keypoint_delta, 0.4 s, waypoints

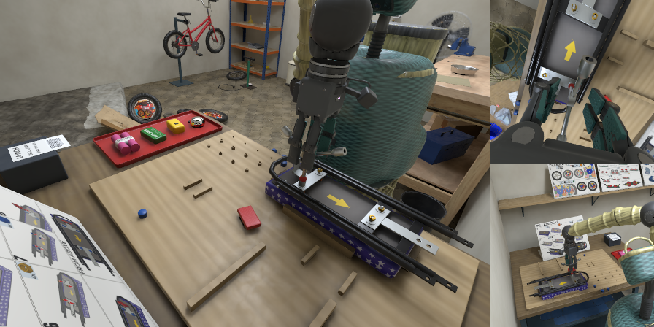R 140 260 432, -1 100 0, -65 -1 -76, 53. Camera 415, 3 56 83, 100 -5 0

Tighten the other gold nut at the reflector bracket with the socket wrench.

R501461499477499515522500489
